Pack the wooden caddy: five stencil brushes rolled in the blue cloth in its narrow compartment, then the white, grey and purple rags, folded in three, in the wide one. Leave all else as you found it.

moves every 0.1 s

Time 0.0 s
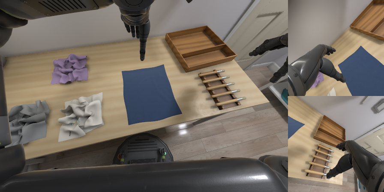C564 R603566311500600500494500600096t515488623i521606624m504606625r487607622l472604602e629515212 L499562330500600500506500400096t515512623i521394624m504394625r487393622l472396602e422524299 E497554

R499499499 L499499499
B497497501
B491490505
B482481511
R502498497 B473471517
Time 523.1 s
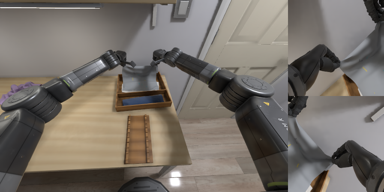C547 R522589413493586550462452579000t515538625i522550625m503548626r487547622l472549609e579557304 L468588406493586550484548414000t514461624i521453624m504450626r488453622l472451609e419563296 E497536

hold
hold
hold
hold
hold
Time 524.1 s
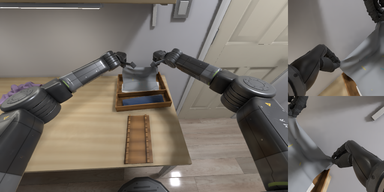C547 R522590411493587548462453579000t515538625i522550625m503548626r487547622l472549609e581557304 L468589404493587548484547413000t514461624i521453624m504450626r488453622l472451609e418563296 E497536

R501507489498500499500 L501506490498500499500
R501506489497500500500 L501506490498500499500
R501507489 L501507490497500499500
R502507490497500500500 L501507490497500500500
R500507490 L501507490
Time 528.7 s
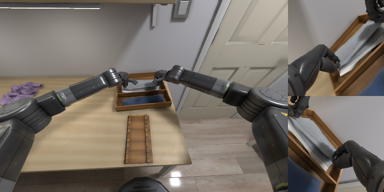C547 R525613386497597526461475589005t515536624i521557626m504556625r487558622l471560610e594563298 L471612380496597526485525404005t515465624i522446626m504443625r487442622l471441610e409571291 E497536

R500500497t500488500i500514499m500514500r501511499l501512500 L500500497i500484500m500488500r500488500
R500500497t500494501i500507500r501506499l501506500 L500500497i499491499l501494499
Rt500498500i500502500m500503500 L500500497
R500499498 L500500498
L500500498
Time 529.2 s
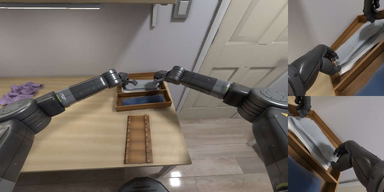C547 R525613386497597526461475588024t515527624i521567625m504567625r488567621l472569610e595563298 L471612380497597526485525404024t515473624i521434625m504434625r487433622l472432609e409571291 E497536

R500500498 L500500498
hold
R500499498
hold
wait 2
R499491499 L500492498
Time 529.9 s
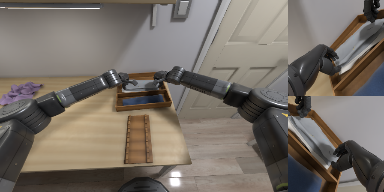C547 R526613385497597526461475588024t515527624i521567625m504567625r488567622l472569610e595564298 L471613379497597526485525404024t515473624i521434625m504434625r487433622l472432609e409571291 E497536

R500484498 L500484497
R500477496 L500477496
R501477494 L500476494
R500476492 L501477491499500500500
R501477490499500500500e505486498 L501478487e496487500
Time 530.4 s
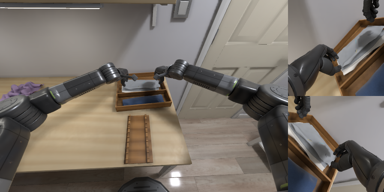C547 R526603383497597526461475588024t515527624i521567625m504567625r488567622l472569610e597560297 L472603377497597525485524404024t515473624i521434625m504434625r487433622l472432609e408568291 E497536

R501479486498500500500 L502480485498500500500
R502479484498500499500 L502480483498500499500
R502481483497500499500 L502481482498500499500
R502481483 L501482482498500500500
R501483485498499500500 L501484484498500500500
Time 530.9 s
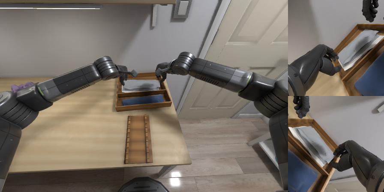C546 R527594376497597522461478589024t515527624i521567625m504567625r488567622l472569610e601554295 L472594369497597522485522403024t515473624i521434625m504434625r487433622l472432609e405563290 E497536

R502485487498500500500 L502485486498500500500
R501490492 L502490491
hold
hold
hold
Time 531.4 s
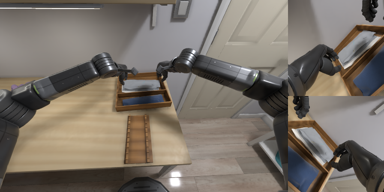C546 R527591373497598521461480590024t515527624i521567625m504567625r488567622l472569610e602552295 L473591366497598521485520403024t515473624i521434625m504434625r487433622l472432609e404561290 E497536

R500499499
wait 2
B500503500
B499508500
B499514499
B499520499
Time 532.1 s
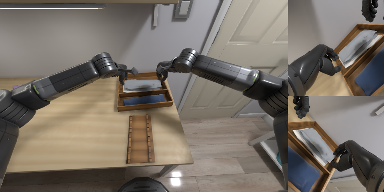C546 R527591373497598521461480590024t515527624i521567625m504567625r488567622l472569610e602552295 L473591366497598521485520403024t515473624i521434625m504434625r487433622l472432609e404561290 E497536

B498526500
B498532500
B498538499
B497543499
B496547499
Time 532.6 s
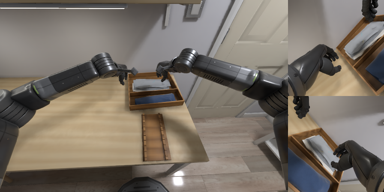C547 R527591373497598521461480590024t515527624i521567625m504567625r488567622l472569610e604552295 L473591366497598521485520403024t515473624i521434625m504434625r487433622l472432609e406561290 E497536

B496552499
B497556499
B496560499
B496564499
L499499499 B495568498
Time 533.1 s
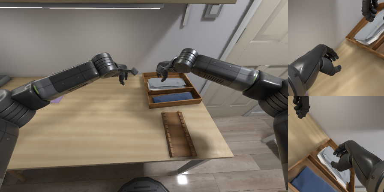C547 R527591373497598521461480590024t515527624i521567625m504567625r488567622l472569610e602552294 L473591366497598521485520403024t515473624i521434625m504434625r487433622l472432609e404561290 E497536

B495571498
B495572499
B495575499
B495577498
B495578498
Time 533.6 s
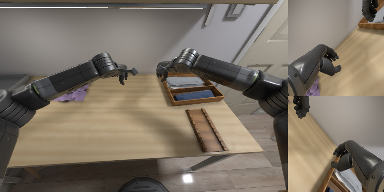C546 R527591373497598521461480590024t515527624i521567625m504567625r488567622l472569610e606552295 L473591366497598521485520403024t515473624i521434625m504434625r487433622l472432609e408561290 E497536

B495578499
B495578499
B495578498
B495578498
B495576498
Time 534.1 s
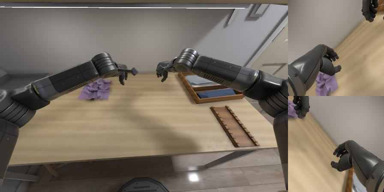C546 R527591373497598521461480590024t515527624i521567625m504567625r488567622l472569610e606552295 L473591366497598521485520403024t515473624i521434625m504434625r487433622l472432609e408561290 E497536

B495574499
B495572499
B495569499
B495567498
B496563498
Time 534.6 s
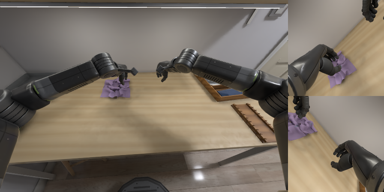C546 R527591373497598521461480590024t515527624i521567625m504567625r488567622l472569610e602552294 L473591366497598521485520403024t515473624i521434625m504434625r487433622l472432609e404561290 E497536

B496559499
B496554499
B496550499
B497545499
B498541499
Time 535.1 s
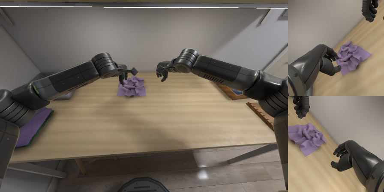C546 R527591373497598521461480590024t515527624i521567625m504567625r488567622l472569610e604552295 L473591366497598521485520403024t515473624i521434625m504434625r487433622l472432609e406561290 E497536

B498535499
B498529500
B498523500
B499517500
B499511499
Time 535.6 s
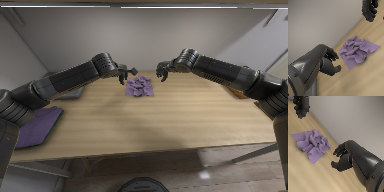C546 R527591373497598521461480590024t515527624i521567625m504567625r488567622l472569610e603552295 L473591366497598521485520403024t515473624i521434625m504434625r487433622l472432609e405561290 E497536

B500505500
hold
hold
hold
hold
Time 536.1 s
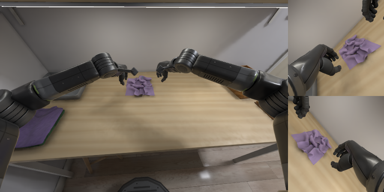C546 R527591373497598521461480590024t515527624i521567625m504567625r488567622l472569610e602552294 L473591366497598521485520403024t515473624i521434625m504434625r487433622l472432609e404561290 E497536

hold
R495505500498498499500t500495500i500504500m500504500r500504500l500504500 L500505503498503500500t500505500i500495500m500495500r500495500l500495500
R490512502496496499500t500493500i500507500m500507500r500507500l500507500 L501511507496506500500t500507500i500493500m500493500r500493500l500493500
R484519503494493499500i500506500r500506500 L502517511494509500500
R483520503493493499500 L502519512493510500500
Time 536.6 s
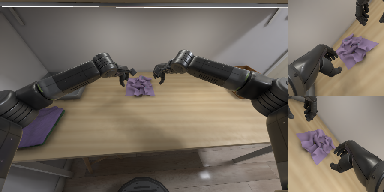C546 R523597374497599515455486588037t515521624i521573625m504573625r488574622l472576610e599553297 L474596369499599515477514404037t515479624i521427625m504427625r487427622l472425609e405562290 E497536

R482521503493492498500 L503520512493511499500
R482521502493492498500 L503519512494511499500
R483521503493492499500 L503520512494511499500
R486522502493493499500 L502521511494510500500
R490524502 L501523509495508500500
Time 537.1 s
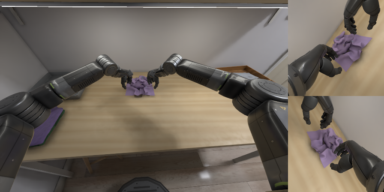C547 R515608375499600502444498583038t515521624i521573625m504574625r488574622l472576610e589558301 L475607375501600504460504408038t515480624i521427625m504427625r487426622l472425609e411566293 E497536

R494525501498498499500e489510504 L501524507497505500500
R497524500 L500525504
R499520500 L500523502
R499516500 L500518501e504506500
R500512500 L500514500
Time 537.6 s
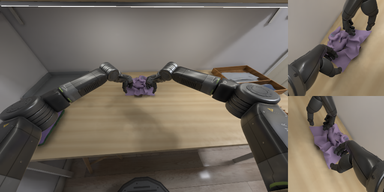C547 R514619376500600501443499582038t515521624i521573625m504574625r488574622l472576610e586563302 L475618377501600501457502410038t515480624i521427625m504427625r487426622l472425609e414571293 E497536

hold
R500502498 L500503499
hold
hold
hold
R500501499 L500501498
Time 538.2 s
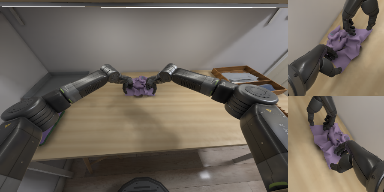C546 R514620376500600501443499582038t515521624i521573625m504574625r488574622l472576610e586563302 L475620377501600502457502410038t515480624i521427625m504427625r487426622l472425609e414571293 E497536

R500503499 L500503498
R500505499 L500504498
R500504499 L500504499
R501504498 L500504499
R501503498 L499504499
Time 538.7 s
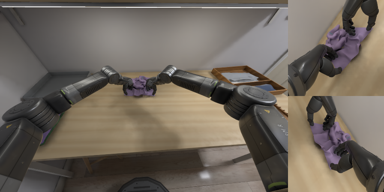C546 R514622376499600501443499582038t515521624i521573625m504574625r488574622l472576610e586565302 L475622377501600502457502410038t515480624i521427625m504427625r487427622l472425609e414572293 E497536

L499503498
R500501499
Lr501499500
L500502499m500500501
Lt499501501
Rt500505500i500495500m500495500r500495500l500496500 Lt500496500i500505500m500505500r500505500l500505500
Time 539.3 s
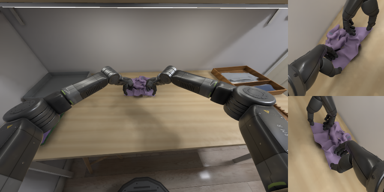C546 R514623376500600501443499582037t515521624i521573625m504574625r488574622l472576610e586565302 L475622377501600502457502410037t515479624i521427625m504427625r488426622l472425609e414573293 E497536

Lm500505500
Ri500495500m500495500r500495500l500496500 Lt500495500i500505500m500505500r500505500l500506500
Rt500504500i500495500m500495500r500495500l500495500 L499502499t500496500i500505500m500505500r500505500l500505500
Rt500504500i500495500m500495500r500495500l500495500 Lt500496500i500505500m500505500r500505500l501505500
Rt500504500i500495500m500495500r500495500l500494500 Lt500495500i500505500m500505500r500505500l501505500
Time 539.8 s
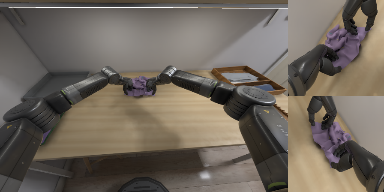C546 R514623376500600501443499582024t515526624i521565626m504565625r488565622l472568610e585565303 L475622377501600502457502410025t515475624i521435625m504435625r488435622l472434609e414573293 E497536

Rt500504500i500494500m500495500r500495500l500494500 Li500505500m500505500r500505500l500505500
Rt500505500i500494500m500495500r500495500l501494500 Lt500495500i500505500m500505500r500505500l500505500
Rt500505500i500494500m500495500r500495500l501494500 Lt500495500i500505500m500505500r500505500l500505500
Rt500505500i500494500m500495500r500495500l500494500 Lt500495500i500506500m500505500r500505500l500505500
Rt500505500i500494500m500495500r500495500l500494500 Lt500494500i500506500m500505500r500505500l500505500
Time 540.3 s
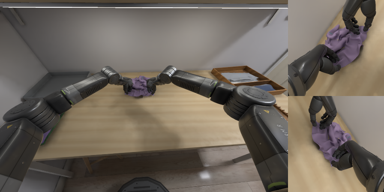C546 R514623376500600501443499582010t514531625i521556626m504557625r488557622l472558610e585565303 L475622377501600502457502410011t515469625i521443626m504443625r488443622l472442609e414573293 E497536

Rt501506500i500493500m500495500r500495500l500494500 Lt500494500i500506500m500505500r500505500l500505500
Rt501506500i500493499m500495500r500495500l500494500 Lt500494500i500506500m500505500r500505500l500505500
Rt500506500i500493498m500495500r500495500l500494499 Lt500494500i500506499m500505500r500505500l500505500
Rt500506500m500495500r500495500l500495499 Lt500494499i500506498m500505500r500505500l500505500
Rt500507500m500494500r500495500 Lt500492499m500505500r500505500
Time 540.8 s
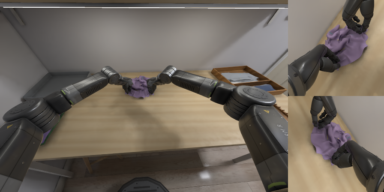C546 R514622376499600501443499582000t515536625i521549625m504551626r488550622l472550609e585565303 L475622377501600502457502410000t515464625i521449626m504449626r488450622l472449609e414573293 E497536

Rt501507498m500498499 Lt501494498i500503499m500501499
Rt501512496i499495498m501496498 Lt501490497i499506498m500501499
Rt501515495i499493498m501495497 Lt501485495i499509497m500503498
hold
hold
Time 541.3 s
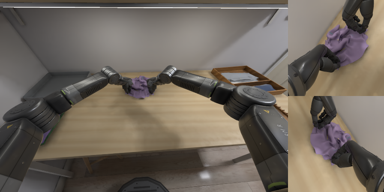C546 R514622376499600501443499582000t515537625i521547624m504551626r488547622l472549609e585565303 L475622377501600502457502410000t515464625i521450626m503449625r488453622l472451609e414573293 E497536

hold
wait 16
R501498500502500500500 L499498499501500501500
R501492500503500500500 L498493498502500501500
R501485501505500500500 L498486498504500501500
R501479501506500500500 L499479498506500501500
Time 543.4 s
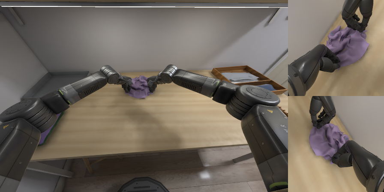C547 R514620376499600504443496582000t514539625i521544624m504551626r488547622l472549609e587564301 L475620376500600504457504410000t515464625i522450625m503449625r488453622l472451609e413572292 E497536

R502478501506500500500 L499477498506500501500
R502479501505500500500 L498479498506500501500
R501483501504500500500 L499483498505500500500
R501486501504500500500e502493500 L499487499504500500500
R500492500e501495500 L499492499
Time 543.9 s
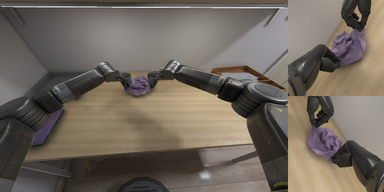C546 R515611378499599514443488581000t514538625i521545624m504551626r488547622l472549609e590561301 L474611377499599514457512410000t515464625i522450625m503449626r488453622l472451609e409569291 E497536

hold
R500499499 L500498498
hold
hold
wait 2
R500491501503501501500 L499491500503499500500
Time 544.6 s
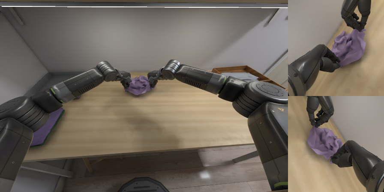C547 R515610378499599514443488581000t514538625i521545624m504551626r488547622l472549609e590560301 L474610376499599514457512410000t515464625i522450625m503449626r488453622l472451609e409569291 E497536

R501482503507501501500 L498482501507499501500
R501470504511501501500 L497470502511499501500e492490497
R501464505513501501500 L496464502513499501500e490489496
R501458507516502502500 L495457504516498500500e490489496
R502456508517502502500 L495455505517498500500e491492496
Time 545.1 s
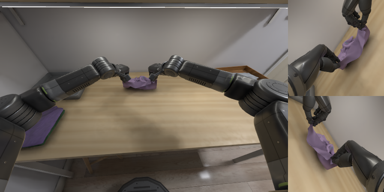C546 R516597381498595531445473579000t514539625i521545624m504551626r488547622l472549609e593556300 L472597379498595531459527413000t515464625i522450625m503449626r488453622l472451609e405565290 E497536

R501454508518502503500 L495454506518498500500e492493496
R501454508518502503500 L496453505518497500500e494494497
R501454508518503503500 L496454506518497500500e496495498
R501453508518503503500 L496454507518497500500e497496499
R501454507518503503500 L495455507518497500500e498497499
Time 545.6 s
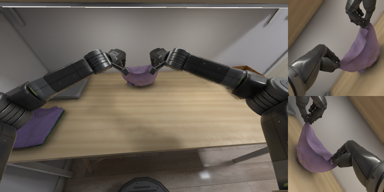C546 R516574387495581558450448569000t514539625i521545624m504551626r488547622l472549609e596554298 L470574383495581558462552423000t515463625i522450625m503450625r488453622l472451609e402562288 E497536

R500455506518502504500 L496454506518497499500e499498500
R501455505516502503500 L497455505517498499500e500497500
R501456505514502503500 L497457505515498499500
R501459504512502502500 L497460504512499500500
R501464503511501503500 L498464502510499500500
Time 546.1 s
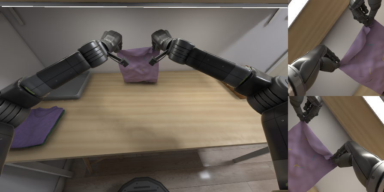C546 R516552391494564577456429555000t514539625i521545624m504551627r488547622l472549609e596553298 L468553387494564577466571438000t515463625i522450625m503450625r488453622l472451609e402560288 E497536

R501469502509501502500 L499468502509499500500
R501474501508501502500e498496501 L500474501508499499500
R500478501506501501500 L499479501507499499500
R500483500505500501500 L499484500505500500500
L499490499503500500500
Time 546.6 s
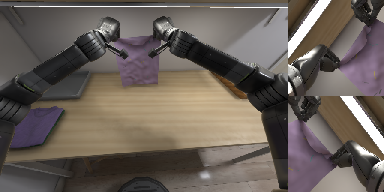C547 R517540392493554584458422547000t513539625i521545624m504551627r488547622l472549609e595551298 L468540388493554584467578447000t515463625i522450626m503450625r488453622l472451609e403558289 E497536

R500496499
hold
L500499499
hold
hold
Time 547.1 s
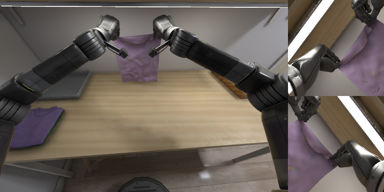C547 R517539392493553584458422546000t513539625i521545624m504551627r488547622l472549609e595551298 L468539388493553585467579448000t515463625i522450626m503450625r488453622l472451609e403558289 E497536

hold
hold
hold
hold
hold
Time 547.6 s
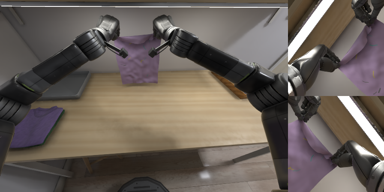C547 R517539392493553584458422546000t513539625i521545624m504551627r488547622l472549609e595551298 L468539388493553585467579448000t515463625i522450626m503450625r488453622l472451609e403558289 E497536

hold
hold
hold
hold
hold
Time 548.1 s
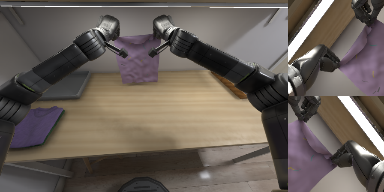C547 R517539392493553584458422546000t513539625i521545624m504551627r488547622l472549609e595551298 L468539388493553585467579448000t515463625i522450626m503450625r488453622l472451609e403558289 E497536

hold
hold
hold
hold
hold
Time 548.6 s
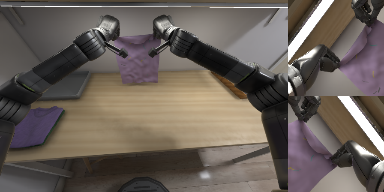C547 R517539392493553584458422546000t513539625i521545624m504551627r488547622l472549609e595551298 L468539388493553585467579448000t515463625i522450626m503450625r488453622l472451609e403558289 E497536

hold
hold
hold
hold
hold
